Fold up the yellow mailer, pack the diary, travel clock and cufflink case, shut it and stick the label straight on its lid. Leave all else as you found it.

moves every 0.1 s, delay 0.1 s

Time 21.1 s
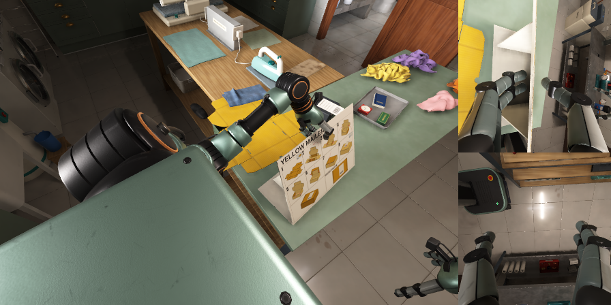C555 R625652260497600508585499552126t500425646i512574647m488574647e565616210 L578630363560579493555452431020t500518646i512481646m488481646e483612323 E554554

Lt500495500i500504500m500504500
Lt500495500i500504500m500504500
Lt500495500i500504500m500504500
Lt500495500i500504500m500504500
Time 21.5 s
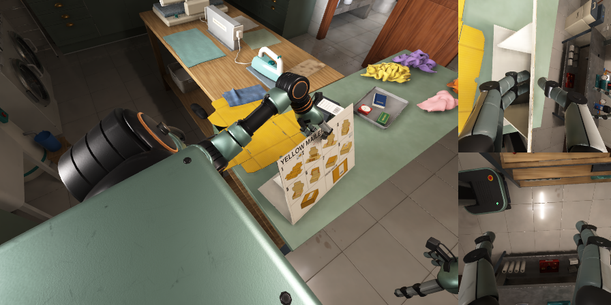C555 R625652260497600508585499552126t500425646i512574647m488574647e565616210 L578630363560579493555452431010t500512646i512485646m488485646e483612323 E554554

Lt500495500i500504500m500504500
Lt500495500i500504500m500504500
Li500499500m500505500
Li500499500m500502500
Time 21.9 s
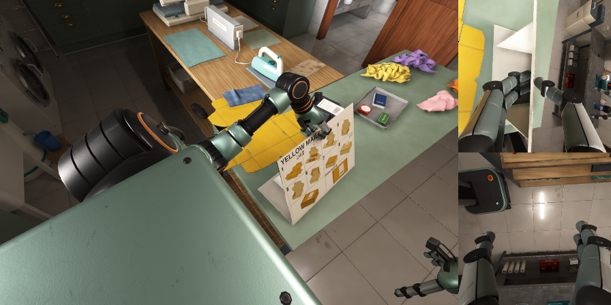C555 R625652260497600508585499552126t500425646i512574647m488574647e565616210 L578630363560580493555452431001t500507646i512488647m488489647e483612323 E554554

Lt500491495i500507497m500506497
Lt500480488i500517493m500515492
L500498498t500472480i500524488m500523487
L506493490504500503500m500523488
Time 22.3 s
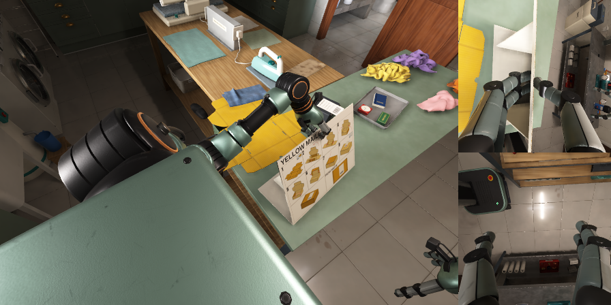C555 R625652260497600508585499552126t500425646i512574647m488574647e565616210 L578630363560580493555452431000t500504644i512490646m488490646e483612323 E554554

L514487480508500507500t500474482
L522484471512500510500
L526482467514500511500
L521478472511499509500
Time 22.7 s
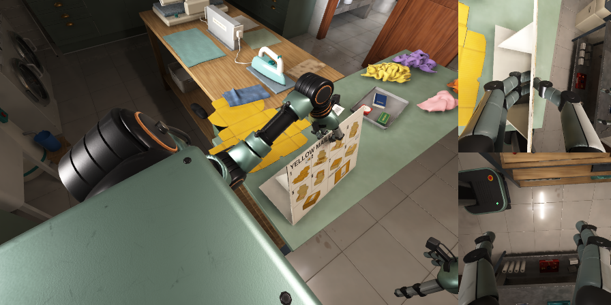C555 R625652260497600508585499552126t500425646i512574647m488574647e565616210 L587624353549587506560471425000t500504644i512490646m488490646e501613309 E554554

L512474483506499505500
L503474493503500502500
L498474499
L498475500
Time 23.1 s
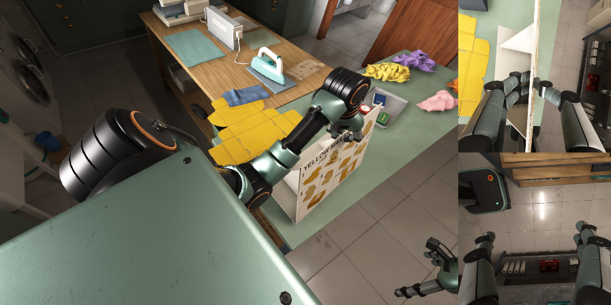C555 R624652260497600508585499552126t500425646i512574647m488574647e564616210 L589614349545588512562479424000t500504644i512490646m488490646e511609304 E554554

L499476499
L500484498
L500492498
hold
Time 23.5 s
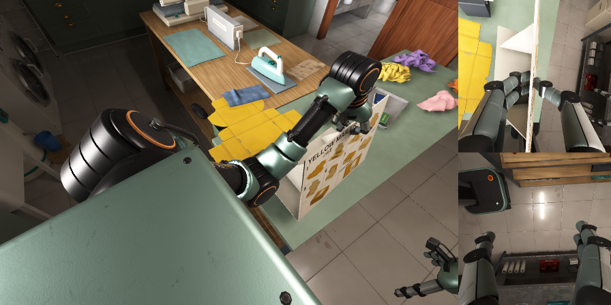C555 R624652260497600508585499552126t500425646i512574647m488574647e564616210 L590608348545589512562479424000t500504644i512490646m488490646e514607305 E554554

hold
hold
L493498505500501500500
L487498510
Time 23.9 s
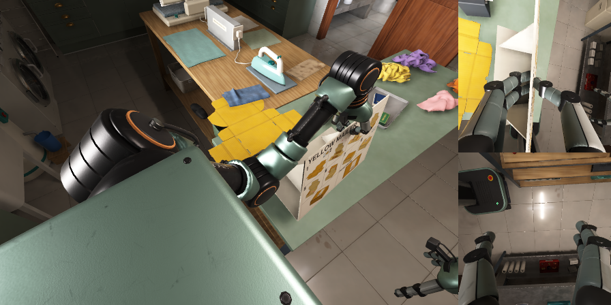C555 R624652260497600508585499552126t500425646i512574647m488574647e564616210 L589608349545589511561479424000t500504644i512490646m488490646e513607307 E554554

L480498516500501500500
L475499521500502500500
L470499526499503500500
L466498529499503500500
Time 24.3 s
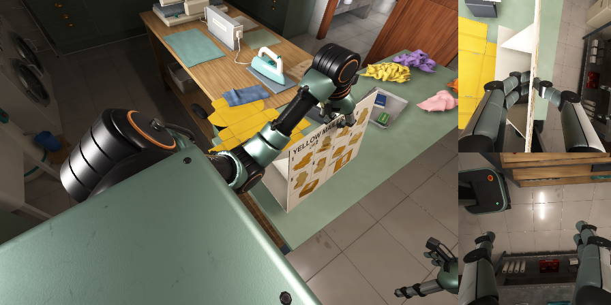C555 R624652260497600508585499552126t500425646i512574647m488574647e564616210 L579608358545589510559479422000t500504644i512490646m488490646e502608319 E554554

L465498530500503499500
L466498529500503499500
L466498529500503500500t500475484m500523488
L467498528500503500500
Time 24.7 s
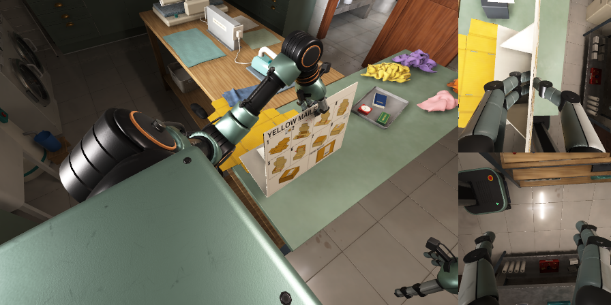C555 R625652260497600508585499552126t500425646i512574647m488574647e565616210 L564608372546588508555478420000t500504644i512490646m488490646e483604334 E554554

L470499524500502500500
L474498521500502500500
L480498516
L486497511500501500500
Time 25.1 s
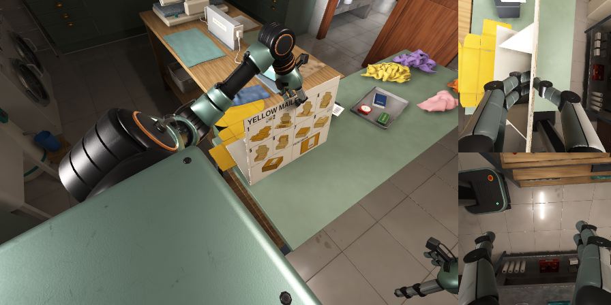C555 R625652260497600508585499552126t500425646i512574647m488574647e565616210 L553608382546589506553478418000t500504644i512490646m488490646e469597342 E554554

L493498505
hold
hold
hold
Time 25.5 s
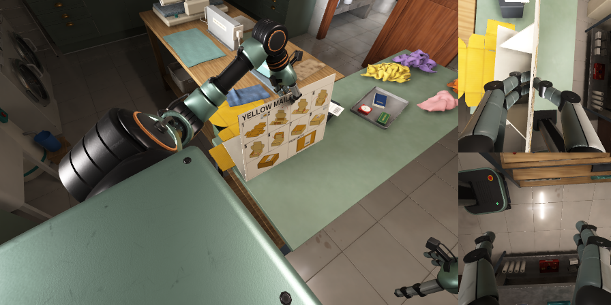C555 R625652260497600508585499552126t500425646i512574647m488574647e565616210 L552608384546589506553478418000t500504644i512490646m488490646e467596343 E554554

hold
hold
L499497496
hold
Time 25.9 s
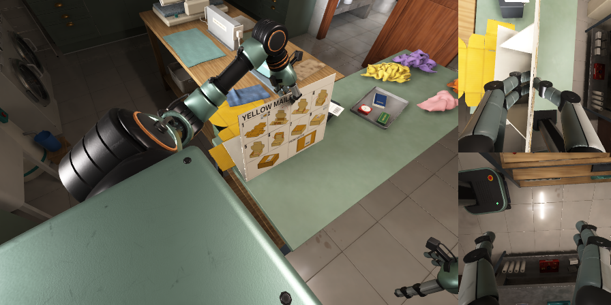C555 R625652260497600508585499552126t500425646i512574647m488574647e565616210 L552608384546589506553478418000t500504644i512490646m488490646e467596343 E554554

hold
hold
B500502500
B501506500
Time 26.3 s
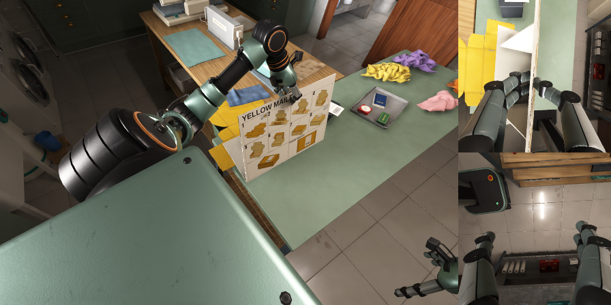C555 R625652260497600508585499552126t500425646i512574647m488574647e564616210 L552608383546589506553478418000t500504644i512490646m488490646e466596343 E554554

B502512500
B503519500
B503526500
B504533500
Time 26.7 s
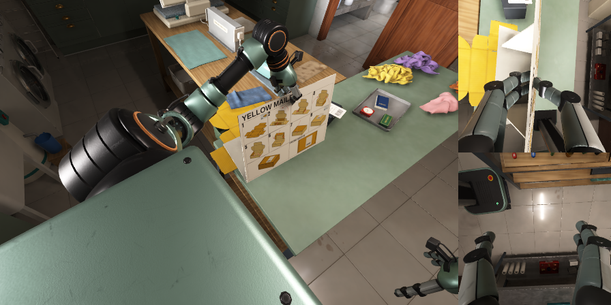C554 R624652260496600508585499552126t500425646i512574647m488574647e564616211 L552608383546589506553478418000t500504644i512490646m488490646e466596344 E554554

B505538500
B506543501
B507548501
B507552500
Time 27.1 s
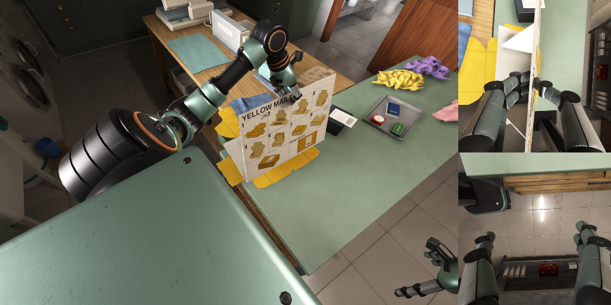C555 R625652260497600508585499552126t500425646i512574647m488574647e565616210 L552608383546589506553478418000t500504644i512490646m488490646e467596343 E554554

B508557500
B508560500
B509563501
B509567501
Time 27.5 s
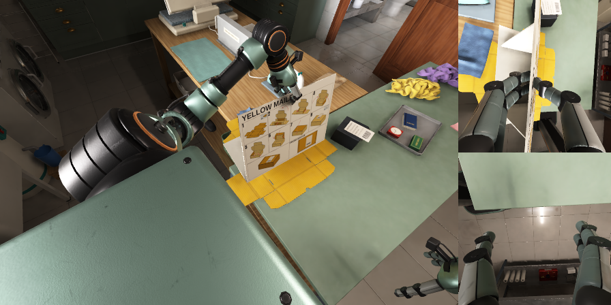C555 R625652260497600508585499552126t500425646i512574647m488574647e564616210 L552608383546589506553478418000t500504644i512490646m488490646e466596343 E554554

B509568500
B510570500
B510570501
B510573501
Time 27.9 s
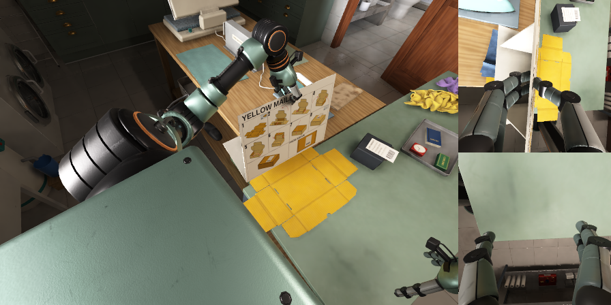C555 R625652260497600508585499552126t500425646i512574647m488574647e565616210 L552608383546589506553478418000t500504644i512490646m488490646e467596343 E554554

B510571500
B510569500
Lt500476485i500523488m500524487 B509568501
B509568501
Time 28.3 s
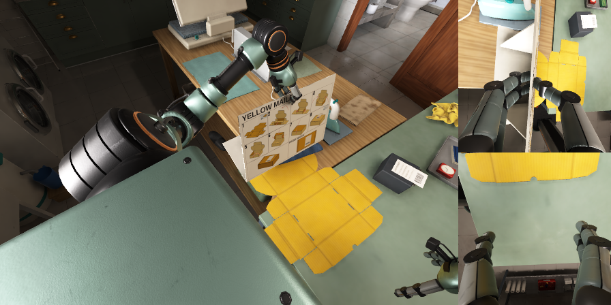C555 R625652260497600508585499552126t500425646i512574647m488574647e565616210 L552608383546589506553478418000t500504644i512490646m488490646e467596342 E554554

B509563500
B508560500
B507556500
B507551500
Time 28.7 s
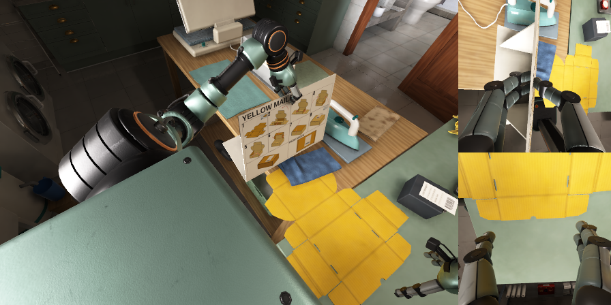C555 R625652259497600508585499552126t500425646i512574647m488574647e565616209 L552608383546589506553478418000t500504644i512490646m488490646e467596342 E554554

B507548500
B506543501
B505537501
B504532500
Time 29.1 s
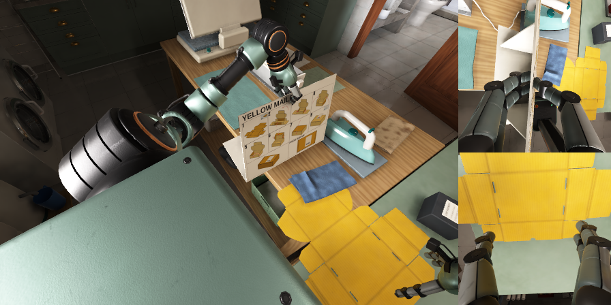C555 R625652259497600508585499552126t500425646i512574647m488574647e565616209 L552608383546589506553478418000t500504644i512490646m488490646e467596342 E554554

B504526500
B503519500
B502512500
hold
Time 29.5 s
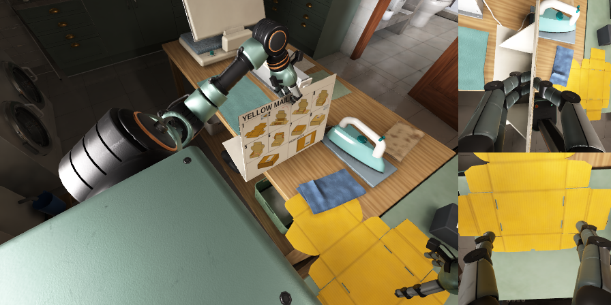C555 R625652259497600508585499552126t500425646i512574647m488574647e565616209 L552608382546589506553478418000t500504644i512490646m488490646e467596341 E554554

hold
hold
hold
hold
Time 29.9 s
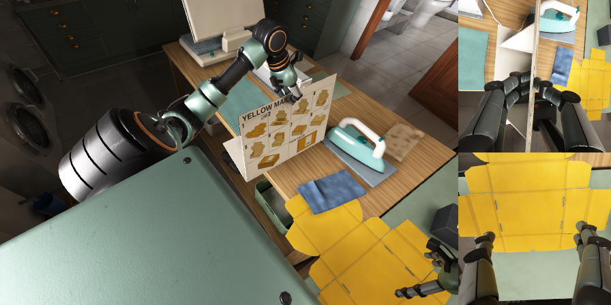C554 R625652260497600508585499552126t500425646i512574647m488574647e564616210 L552607383546589506553478418000t500504644i512490646m488490646e466596343 E554554

hold
hold
hold
hold
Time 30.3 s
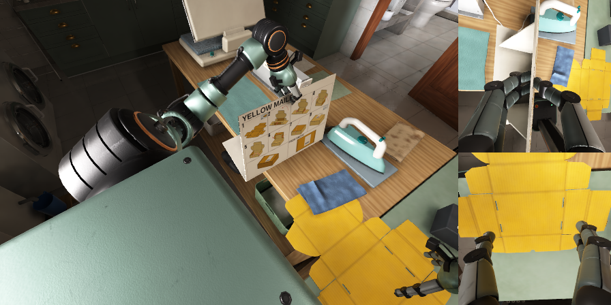C555 R625652260497600508585499552126t500425646i512574647m488574647e565616210 L552608383546589506553478418000t500504644i512490646m488490646e467596342 E554554

L503513498
L506528500501501500500
L505529500
L501521499
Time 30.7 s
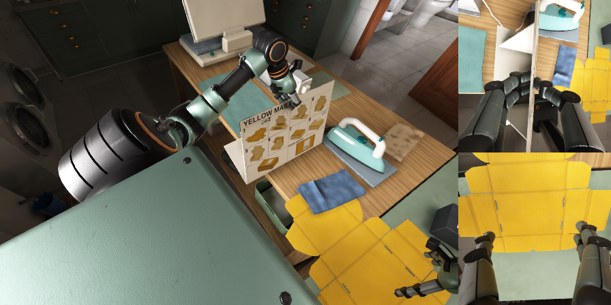C555 R625652260497600508585499552126t500425646i512574647m488574647e565616210 L554617384546589506552479417000t500504644i512490646m488490646e468600339 E554554

L498515500499500499500
L495510504498500498500
L488509514493500496500
L482510525489500493500
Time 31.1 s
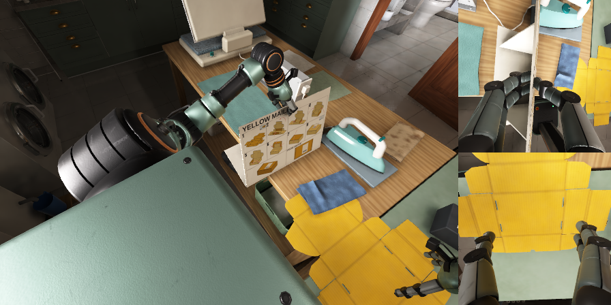C555 R625652260497600508585499552126t500425646i512574647m488574647e565616210 L552624387548587501551473418000t500504644i512490646m488490646e464600340 E554554

L480510530488500491500
L482510527489500492500
L487507518492500494500
L493504508495500497500t500481490i500518492m500518491
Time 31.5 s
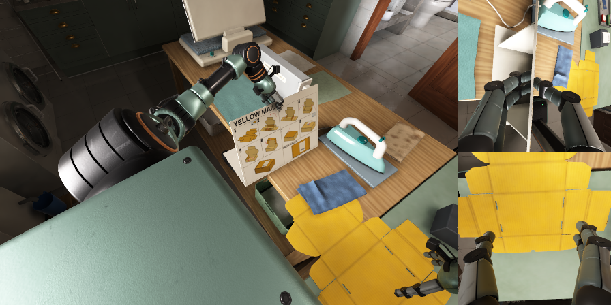C555 R625652260497600508585499552126t500425646i512574647m488574647e565616209 L545629398558580487547454424000t500504644i512490646m488490646e461594343 E554554

L497501501t500493497i500506498m500507498
L499499498t500501500i500499500m500499500
L499499498500499500500t500502500i500498500m500498500
Lt500503499i500497499m500497499
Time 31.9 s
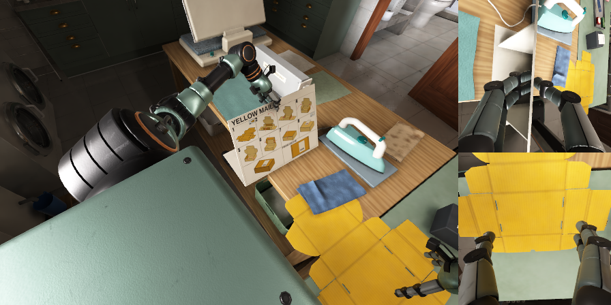C555 R625652260497600508585499552126t500425646i512574647m488574647e565616210 L544629399559580486547452425001t500506645i512488646m488488646e461593344 E554554

Lt500504499i500496499m500496499
Lt500514500i500488500m500488500
Lt500514501
Li500494501m500494501
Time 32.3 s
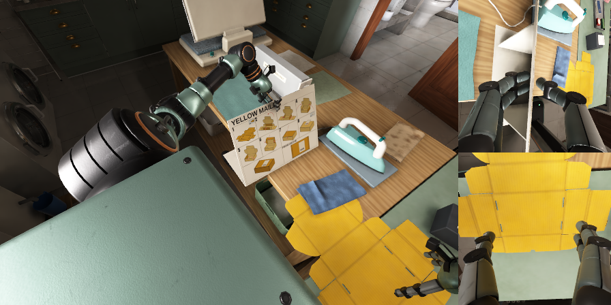C555 R625652260497600508585499552126t500425646i512574647m488574647e565616210 L544629399559580486547452426021t500517645i512479646m488479646e461593344 E554554

Li500500501m500500501
L498497499t500506500i500497500m500497500
L492489500t500514500i500489500m500489500
L485479502t500504500i500497500m500497500
